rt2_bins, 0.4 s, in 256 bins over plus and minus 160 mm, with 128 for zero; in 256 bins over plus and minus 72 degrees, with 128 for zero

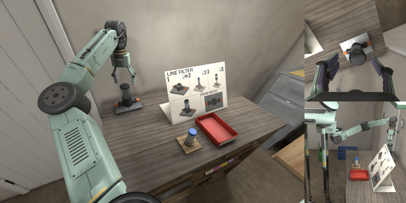R 819 -87 201, -1 0 -100, 38 92 0, 89. Base. Head -21 39. Camera 236 -31 509, 72 -28 -63, -36 -93 0

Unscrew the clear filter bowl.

0 131 130 125 128 128 128 73 128 128 128 128 128
